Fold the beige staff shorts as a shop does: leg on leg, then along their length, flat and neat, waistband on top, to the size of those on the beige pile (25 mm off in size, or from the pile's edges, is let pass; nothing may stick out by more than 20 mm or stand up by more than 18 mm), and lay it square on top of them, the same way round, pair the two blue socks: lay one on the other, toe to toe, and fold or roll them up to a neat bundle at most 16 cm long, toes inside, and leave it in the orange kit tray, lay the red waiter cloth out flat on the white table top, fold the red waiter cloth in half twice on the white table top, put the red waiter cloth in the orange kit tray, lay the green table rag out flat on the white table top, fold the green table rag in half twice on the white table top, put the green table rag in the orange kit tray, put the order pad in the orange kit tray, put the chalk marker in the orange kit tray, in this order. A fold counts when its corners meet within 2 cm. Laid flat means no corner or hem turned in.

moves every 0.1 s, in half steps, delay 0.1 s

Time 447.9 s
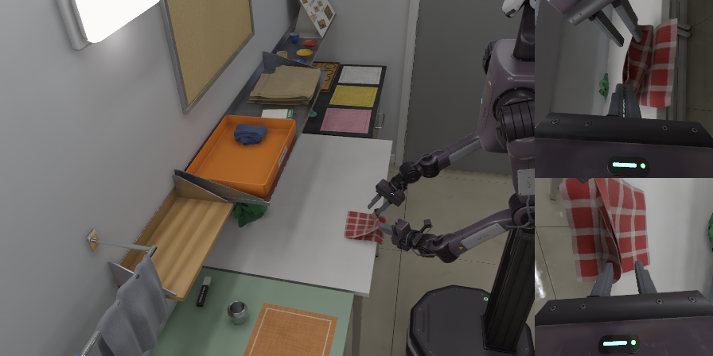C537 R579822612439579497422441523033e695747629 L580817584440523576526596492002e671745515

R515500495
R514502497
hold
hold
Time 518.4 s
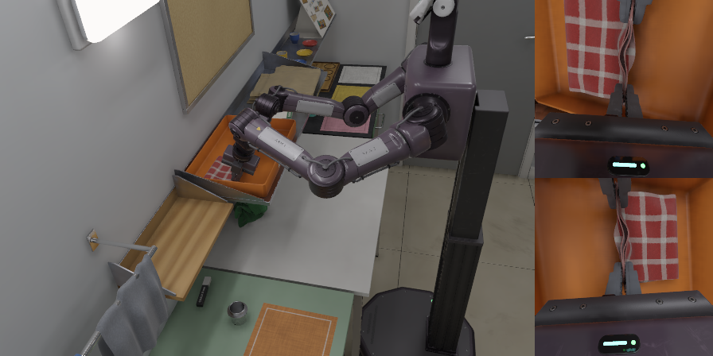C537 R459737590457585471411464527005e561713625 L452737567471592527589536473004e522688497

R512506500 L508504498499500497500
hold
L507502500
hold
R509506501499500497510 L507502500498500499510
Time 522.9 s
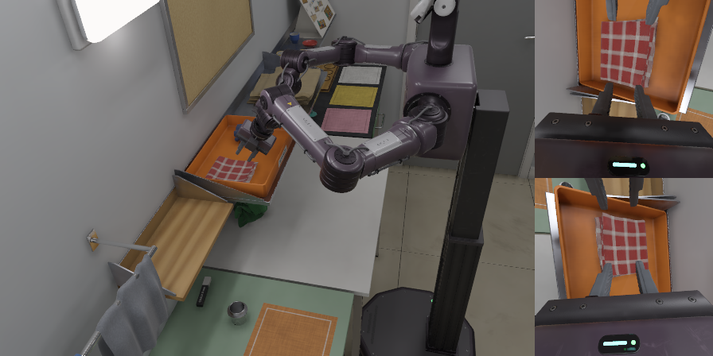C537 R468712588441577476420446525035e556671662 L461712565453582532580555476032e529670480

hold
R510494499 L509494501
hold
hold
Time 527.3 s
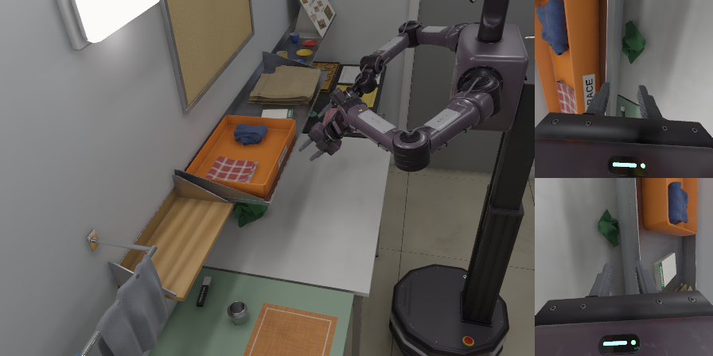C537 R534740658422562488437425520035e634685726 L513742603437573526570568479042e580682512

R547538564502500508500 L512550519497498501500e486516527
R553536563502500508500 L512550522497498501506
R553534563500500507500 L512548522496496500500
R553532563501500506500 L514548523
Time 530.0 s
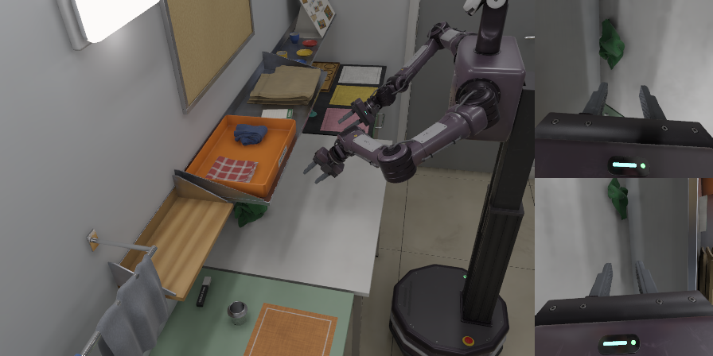C537 R556767686416554490445418517035e669694737 L517776614436574520571567478048e574702525

R504546498e496546500 L504548498e500548504
R503542499e497544501 L503542499500500500500e500546504
R503540499e496544500 L503540499e499544506
R503540499e496544500 L501540498e500544504
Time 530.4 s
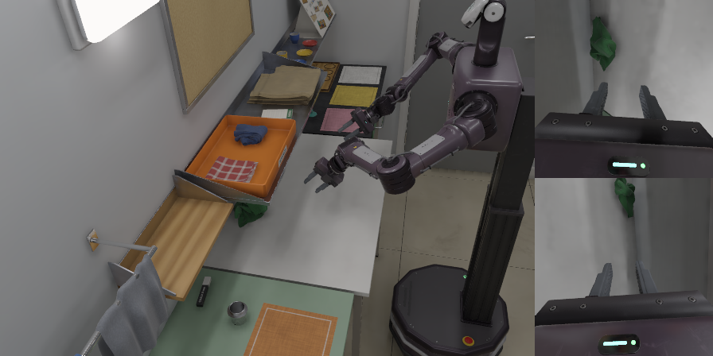C537 R556778686416554490445418517035e669704737 L517787614436574520571567478048e574712525

R501538498e497542501 L501538498e498542503
R501542498e496544500 L502540497e498544503
R502542497e496544500 L504542498e498546503
R502542497e498546499 L503544499e500546504
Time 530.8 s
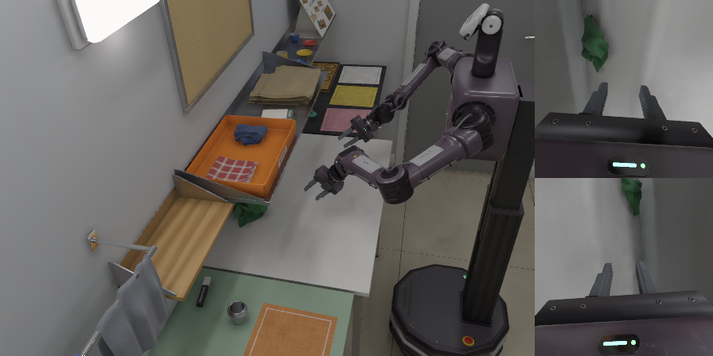C537 R556787686416554490445418517035e669714737 L517797613436574520571567478048e574721525

R503538499e498542499 L501538498e500540504
R503536499e496538500 L501536498e498538503
R501536498e496540500 L501538498e498540503
R501540498e496542500 L503538499e498542503
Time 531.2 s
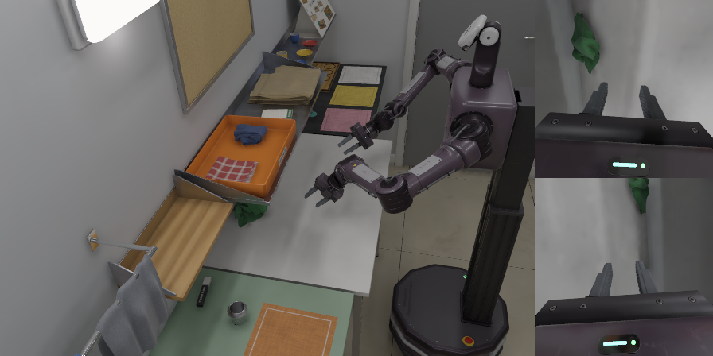C537 R556796686416554490445418517035e669723737 L517806613436574520571567478048e574730525

R503540499e497542501 L503538499e498542503
R501532498e500540500 L501532498e498542503
R501524498e500534500 L501524498e499536502
R503512499e500520500 L501512498e498520503
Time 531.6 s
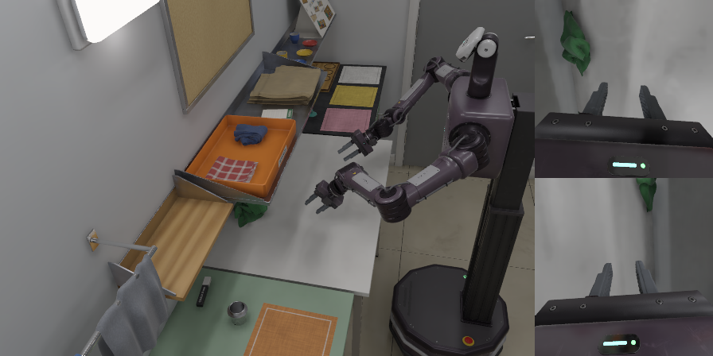C537 R556804686416554490445418517035e669732737 L517814614436574520571567478048e574740525

L502504497
R501500498
hold
hold
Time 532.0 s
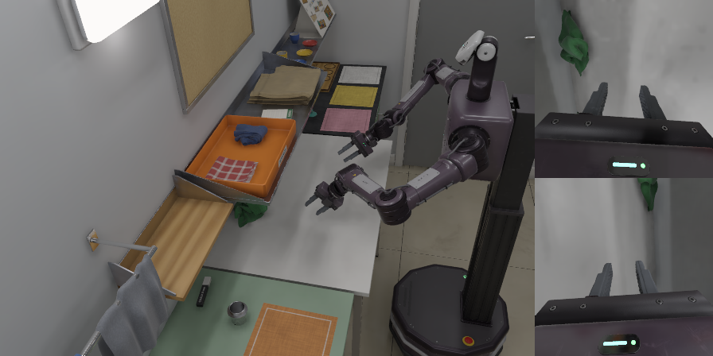C537 R556805686416554490445418517035e669734737 L517815613436574520571567478048e574742524

hold
Le503512502
L503498499e515536498
Le525554494
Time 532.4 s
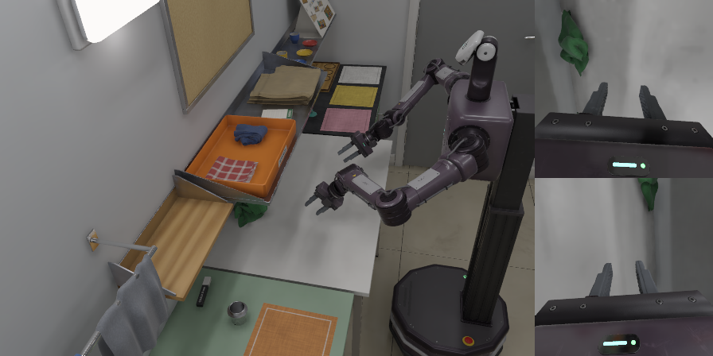C537 R556805686416554490445418517035e669734737 L517815614436574520571567478048e575743524

L501500498e531562496
Le534564498
Le536562503
Le536560506
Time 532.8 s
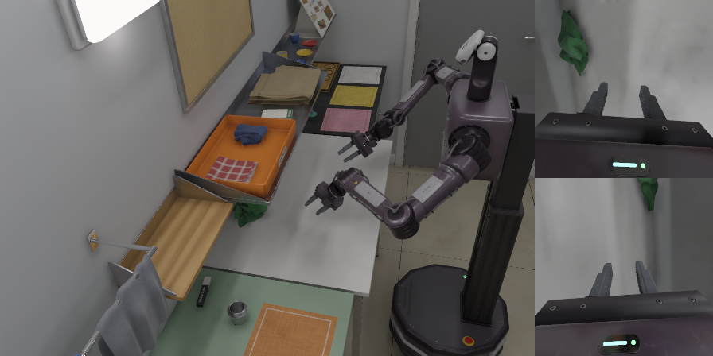C537 R556805686416554490445418517035e669734737 L517815613436574520571567478048e581755523

Le539558510
Le542558512
Le544556516
Le544552520
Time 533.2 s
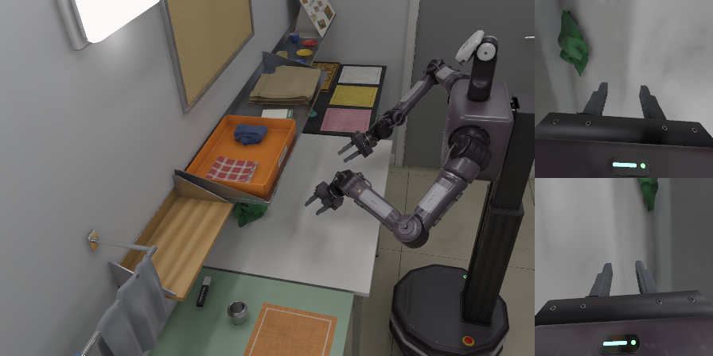C537 R556805686416554490445418517035e669734737 L517815613436574520571567478048e590769524

Le545550523
Le545546526
Le543542529
Le542538531
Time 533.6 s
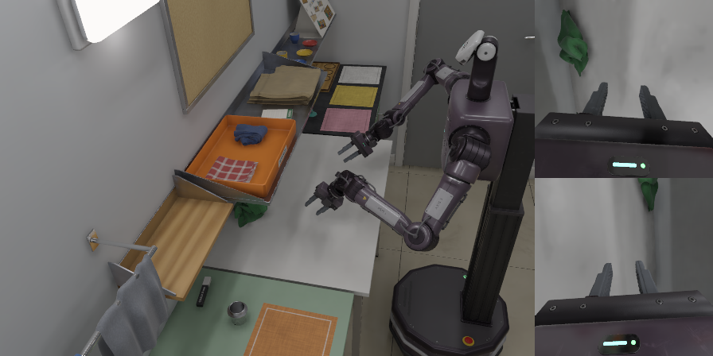C537 R556805686416554490445418517035e669734737 L517815613436574520571567478048e601780528

Le541534532
Le539530536
Le538528538
Le533524537
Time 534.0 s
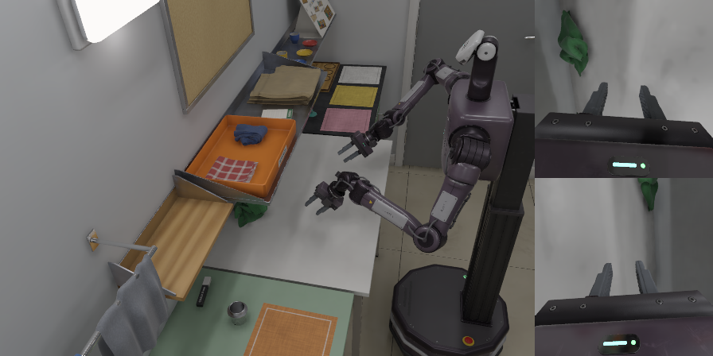C537 R556805686416554490445418517035e669734737 L517815613436574520571567478048e611788536

L501498498e521514527
Le505504510
hold
hold
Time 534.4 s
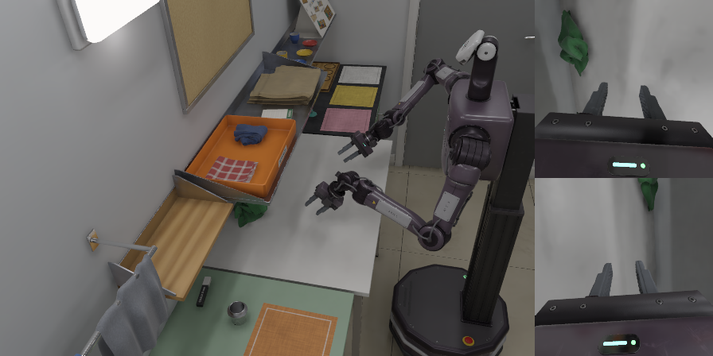C537 R556805686416554490445418517035e669734737 L517815614436574520571567478048e616791541

hold
B503500500
B512500500
B523500500
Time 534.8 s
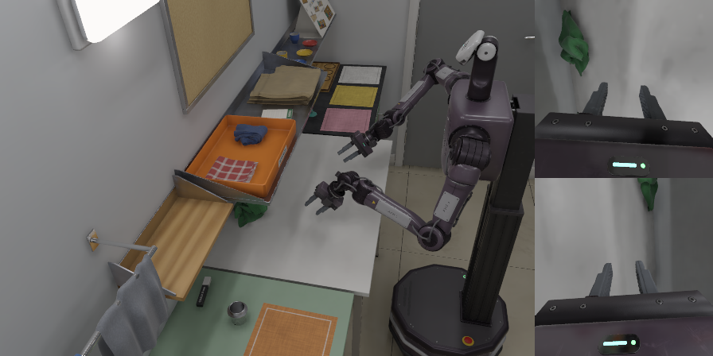C537 R556805686416554490446418517035e669734737 L516814614436574520571567478048e616791541

B533500500
B541500500
B545500501
B545500501
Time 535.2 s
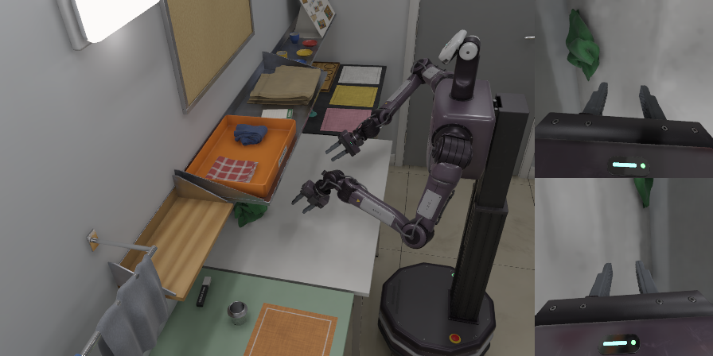C537 R540806691416554490445418517035e656734741 L501815618436574520571567478048e603791545

B542500500
B536500500
B527500500
B516500500
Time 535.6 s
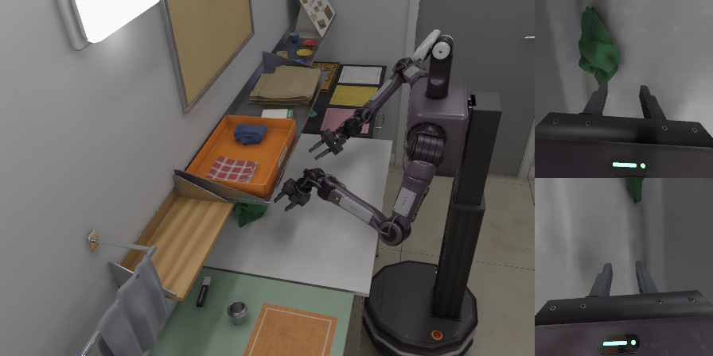C537 R523806696416554490445418517035e638734747 L484815623436574519571567478048e585791550

hold
hold
hold
hold
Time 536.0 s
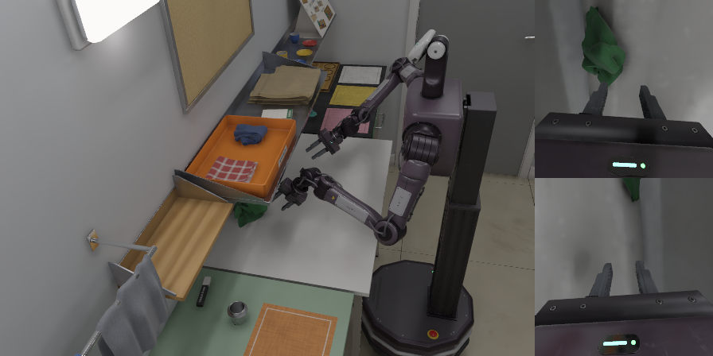C537 R522805697416554490445418517035e635734748 L483814624436574520571567478048e582791551

hold
hold
hold
hold
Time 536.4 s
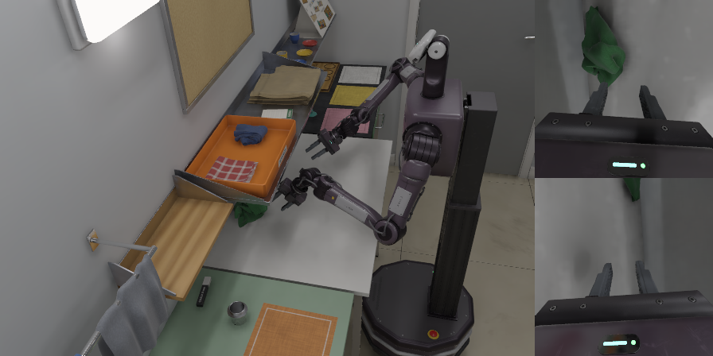C537 R521806697416554490445418517035e634734748 L482815624436574520571567478048e581791551

hold
hold
L493500493500502500460
L481498486500506500460
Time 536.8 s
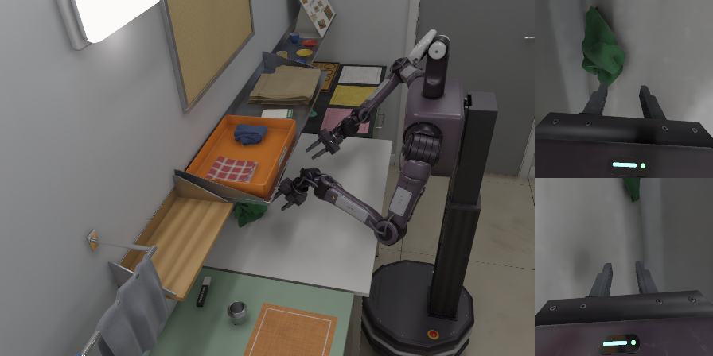C537 R522805697416554490445418517035e634734748 L482815624436574520571567478048e581791551

L465500476500512500460
L450502467500518500500
L438502467500522500460
L431506471500526500470
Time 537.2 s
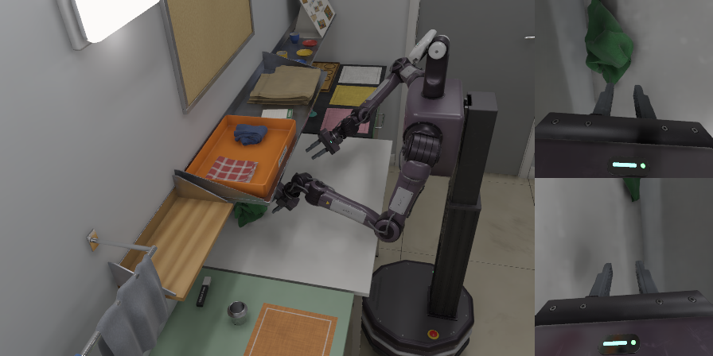C537 R522805697416554490445418517035e634734748 L473815618438574526568567470023e582792556

L426508482500528500500
L426512494503528499500
L426520501502528501500
L429528508500526500500
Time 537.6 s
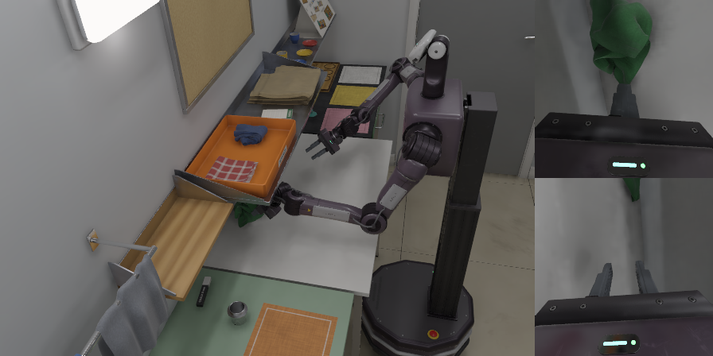C537 R521805697416554490445418517035e634734748 L456818616446574539561567457000e569788563

L445532513500520500500
L464534516500516500500
L480528513499510502500
L490518508499504502500
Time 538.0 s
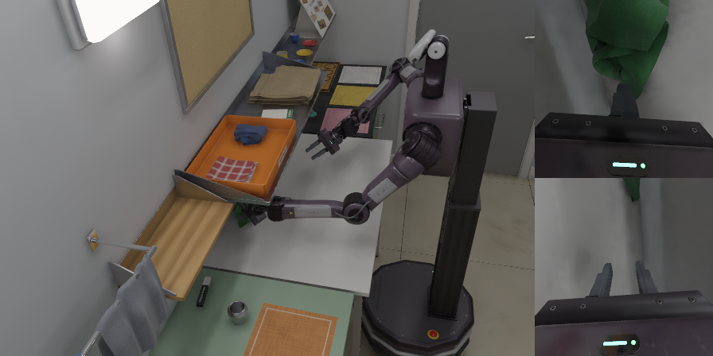C537 R521805697416554490445418517035e634734748 L445826620453574547554567448000e554777566

hold
L503500499
hold
hold
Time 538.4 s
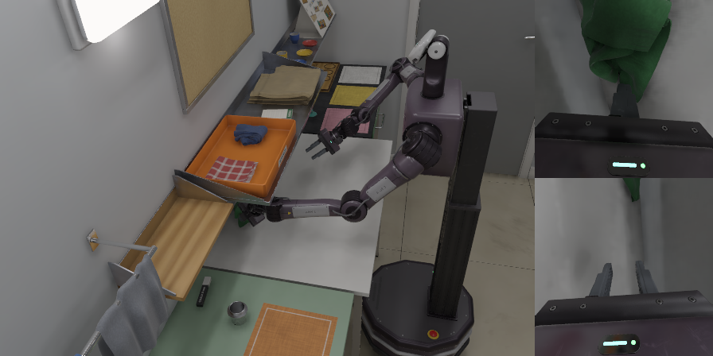C537 R521805697416554490445418517035e634734748 L444828621453574547553567448000e552775567

hold
hold
hold
L501496498
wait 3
L506508506
